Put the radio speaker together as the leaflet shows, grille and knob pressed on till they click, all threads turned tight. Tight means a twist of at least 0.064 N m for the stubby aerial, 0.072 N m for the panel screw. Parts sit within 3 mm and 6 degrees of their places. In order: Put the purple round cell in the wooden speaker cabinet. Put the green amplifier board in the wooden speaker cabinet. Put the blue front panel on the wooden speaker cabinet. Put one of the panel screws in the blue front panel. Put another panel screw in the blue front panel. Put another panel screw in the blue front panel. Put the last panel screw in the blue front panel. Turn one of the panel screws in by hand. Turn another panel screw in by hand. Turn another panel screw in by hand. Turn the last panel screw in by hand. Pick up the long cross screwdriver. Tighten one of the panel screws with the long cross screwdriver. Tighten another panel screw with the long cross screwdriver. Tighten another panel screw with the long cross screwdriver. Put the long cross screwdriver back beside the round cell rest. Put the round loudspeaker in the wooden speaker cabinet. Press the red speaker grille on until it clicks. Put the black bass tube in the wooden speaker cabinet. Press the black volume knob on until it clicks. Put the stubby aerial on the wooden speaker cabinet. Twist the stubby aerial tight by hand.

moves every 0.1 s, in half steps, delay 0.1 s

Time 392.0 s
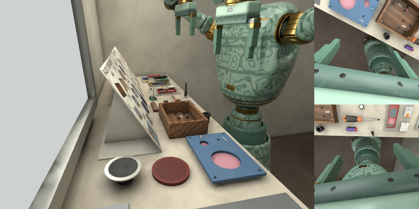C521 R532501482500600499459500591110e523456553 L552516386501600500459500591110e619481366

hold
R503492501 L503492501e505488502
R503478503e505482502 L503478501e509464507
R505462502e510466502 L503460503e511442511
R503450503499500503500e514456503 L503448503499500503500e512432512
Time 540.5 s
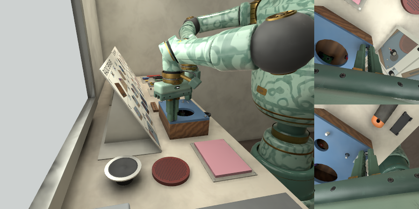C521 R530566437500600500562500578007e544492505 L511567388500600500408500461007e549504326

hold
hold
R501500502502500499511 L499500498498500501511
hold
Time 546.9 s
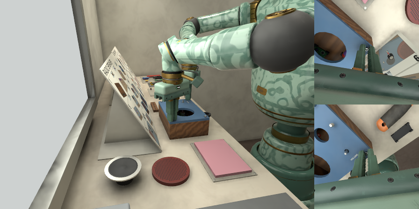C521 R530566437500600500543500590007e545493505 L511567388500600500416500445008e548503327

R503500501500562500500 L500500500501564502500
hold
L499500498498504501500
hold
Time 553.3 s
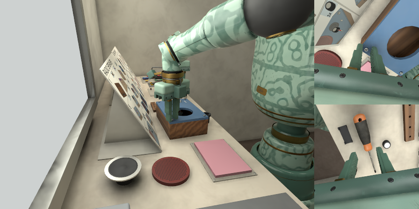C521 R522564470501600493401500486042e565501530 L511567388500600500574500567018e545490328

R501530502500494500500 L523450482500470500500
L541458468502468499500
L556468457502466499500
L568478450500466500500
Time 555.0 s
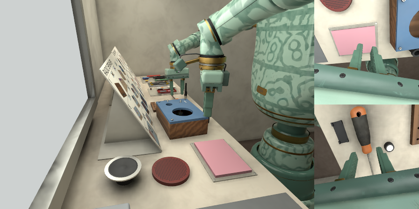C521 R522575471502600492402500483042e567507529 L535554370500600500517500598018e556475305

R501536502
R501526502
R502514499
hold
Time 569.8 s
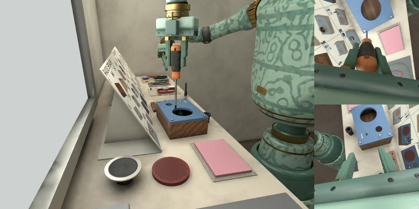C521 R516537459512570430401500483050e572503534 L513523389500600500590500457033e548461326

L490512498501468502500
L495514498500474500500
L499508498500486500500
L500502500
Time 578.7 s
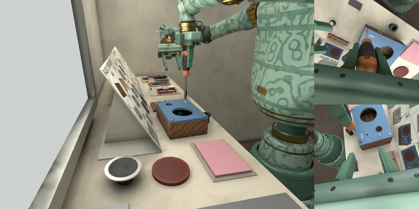C521 R516537459512570430401500483050e572503534 L530532439500600499525499403033e542475368

L499506498501590502500
L499506498501546502500
L499504498501500502500
L500492500501490502500
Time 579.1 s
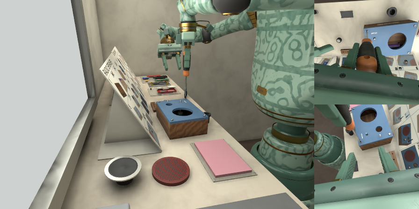C521 R516537459512570430402500483050e572503534 L530532439500600500490500401033e542478367

L500478500
L500470500
L502472499
hold
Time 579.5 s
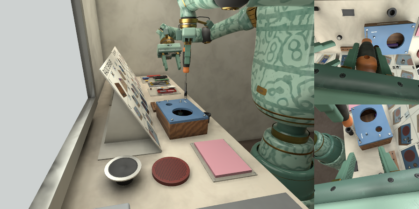C521 R516537459512570430402500483050e572503534 L530527439499600500493500400033e542475367

L500494500
hold
hold
L503498497501484493500
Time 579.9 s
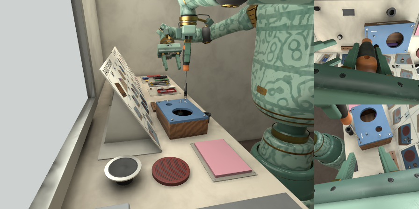C521 R516537459512570430401500483050e572503534 L529527439500600500493500400033e542474367

L504498494501470487500
L503500492500466485500
L504500490502466484500
L505498485503466486500
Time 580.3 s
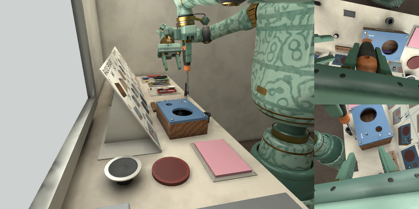C521 R516537459512570430401500483050e572503534 L530527437509600501514500401033e542473366

L505498481503468486500
L503500477505468485500
L503500475507466486500
L503500475507466486500
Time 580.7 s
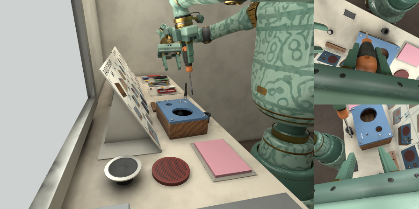C521 R516537459512570430401500483050e572503534 L531527433519598508538500408033e541474361

L502498473507466486500
L503500471507466486500
L502500469508468488500
L500498470511468489500
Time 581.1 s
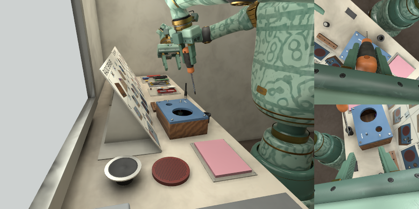C521 R516537459512570430401500483050e572503534 L531527427525595519561500421033e541475350

L500498470511466489500e507504439
L500500468511466489500
L500498468511466491500
L499498470513466490500
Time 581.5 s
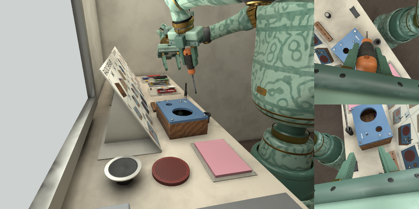C521 R516537459512570430401500483050e572504534 L530527420525591533579500439033e542477336

L499498470513468490500
L497498471512468493500
R502498495 L497500473513466495500
R507486469 L498500475515466494500
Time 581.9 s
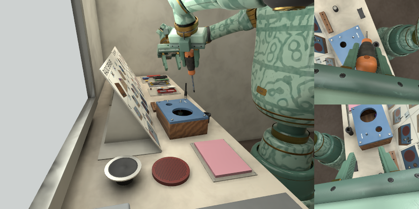C521 R516537459512570430401500483050e572504534 L530527414520586547592500461033e546480323

R513474438 L496498476516468496500
R518464417 L495498478514468498500
R518460408 L495498483514466498500
R519460405 L496496486516466498500
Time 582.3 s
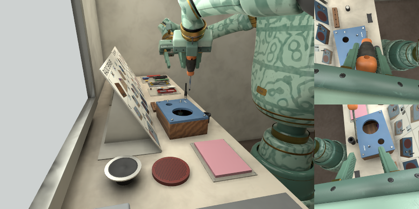C521 R519531444512570430401500483050e567504531 L529527409509579560599500486033e552484311

R519460405e454488456 L495496489516466498500
R520466407 L494498492515468500500
R520476412 L496496495514470503500
R516502429500500500500 L499496498509480501500
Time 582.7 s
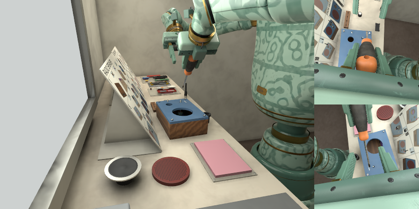C521 R522524424512571430402500483050e557502521 L527526407493572569599499511033e558486303

R510528446
R507538460
R507532469
R505518481
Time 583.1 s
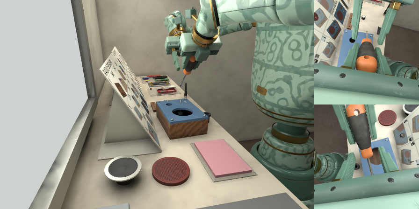C521 R524530411513571430402500482050e552506512 L527526407489570571599499517033e560487301

R504506494
hold
L500500500
R500498500500500500460
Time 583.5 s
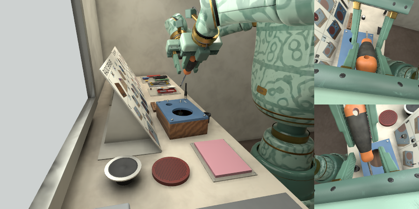C521 R525531411512571430402500483050e552507511 L527526407489570571599499517033e560487301

R500498500500500500460
R502500499500500500467
hold
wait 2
L500498500501500502540
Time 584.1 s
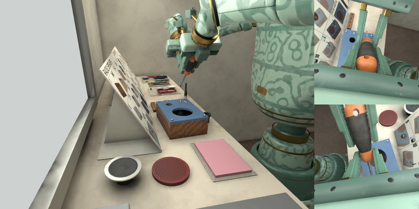C521 R525531411512571430402500483026e552507511 L527526407489570571599499517033e560487301

L500498500501500502540
L502498499500500500540
R500498500 L503500501500500500540
L501500502500500500535
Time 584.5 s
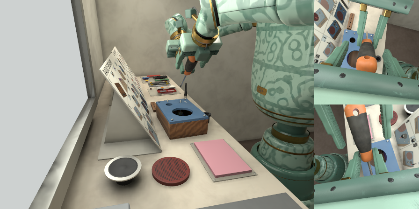C521 R525531411513571430402500483026e552507511 L527526407488570571599499517106e560487301

hold
L502490490
L505476476
L507466465
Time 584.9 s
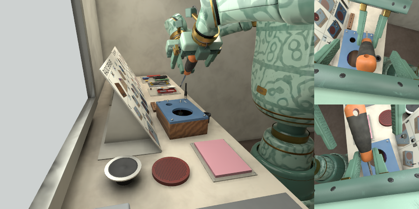C521 R525531411513571430402500483026e552507511 L527524405488570571599499517110e562486299

L510462461
R501504513508500503500 L509462464
R500514537522500506500 L506470472
R498526564531500507500 L499484477495494498500
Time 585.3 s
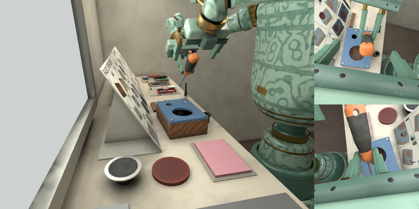C521 R525532413511574434402500483026e552506511 L528517398488570571599499517110e566483294

R495534588533500506500 L489498479486482497500
R494540602530500505500 L476510473479474496500e492464508
R495544604528500504500 L462518461475470493500
R496546601526500505500 L450524447477470492500
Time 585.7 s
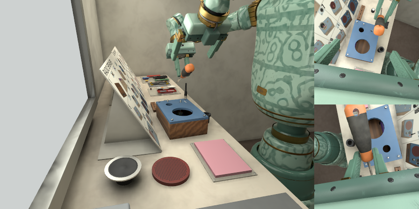C521 R524540432508587452401500483026e555501519 L525518392481578560595499531110e567478293

R496548599524500505500 L441528436478470489500
R497554597523500503500 L433532428478472489500
R498560594523500503500 L430536425478472489500
R497568586524500505500 L429540423480474489500
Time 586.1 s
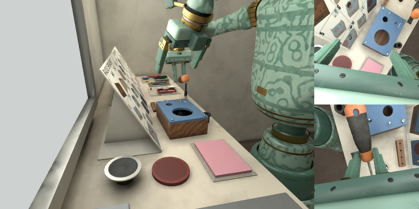C521 R523551453505595468401500483026e563500528 L511524378476588542586499551110e566475295

R497578577526500505500 L429542423482474488500
R497584562526500505500 L432546424482474488500
R499586544523502503500 L433550426484474487500
R499574524517500504500 L436554429483474485500
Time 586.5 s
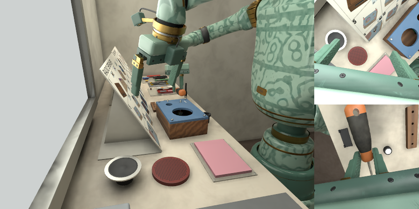C521 R522571470502599488401500483026e568505530 L494535359479595523573499569110e560476300

R500554511510500502500 L439558430485474485500
R501538502 L444566437485472485500
R500528500501500502500 L450574443484472483500
R500518500 L461582453486472482500
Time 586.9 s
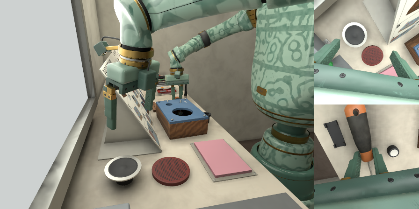C521 R522581471501600493401500483026e568510528 L481549345489599509557499582110e552482311

R502506499 L475586467488472481500
R502500499 L488580481489478485500
L497566493492486492500
L499544498497494497500
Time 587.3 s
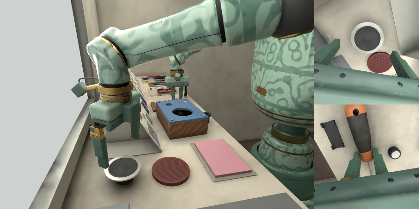C521 R522582471501600493401500483026e568510528 L477564341499600501544500590110e547490323

L500520500
hold
hold
hold
R502500499500500500518
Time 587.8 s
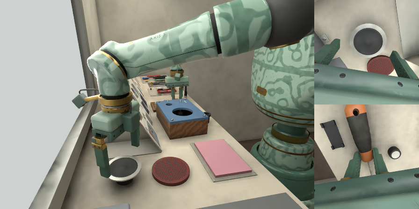C521 R522582471501600493401500483026e568510528 L477569340500600500543500590110e546493327

hold
hold
hold
R500484500 L501508502
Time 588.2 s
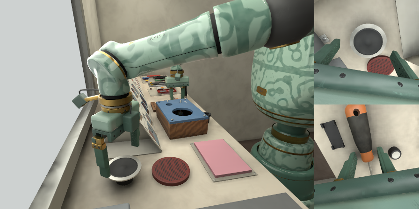C521 R522582471501600493401500483044e568510528 L477569340500600500543500590110e546493327

R500460500 L498524505
R489442500503504501500 L499534507
R471434503506512500500 L500532504
R449448502506516500500 L501522502
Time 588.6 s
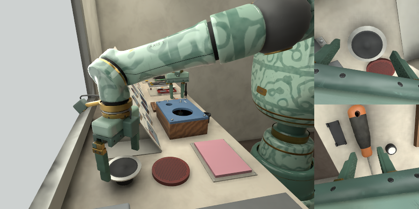C521 R522575471500600493401499484044e567507529 L477573341500600500543500590110e545496330

R433476500509518501500
R440504501509516501500
R466524501505512502500
R490526502503508501500 L500498500
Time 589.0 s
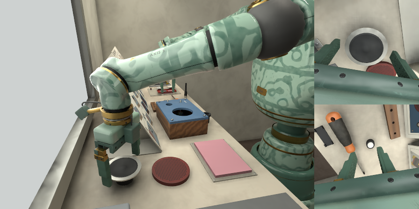C521 R509569471500600499400500497044e560504523 L477576342500600500543500590110e545498331

R500514500
R500504500
hold
hold
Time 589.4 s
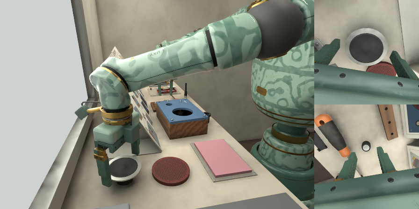C521 R508573472500600500400500500044e559506522 L477576342500600500543500590110e545498332

L502498499500500500475
hold
hold
hold
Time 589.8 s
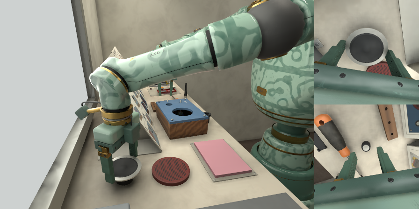C521 R508573472500600500400500500044e559506522 L477576341500600500543500590088e545498331

L500484500e497484499
L500456500500500500496e498466484
L510430509500498500500
L532420519500494500500
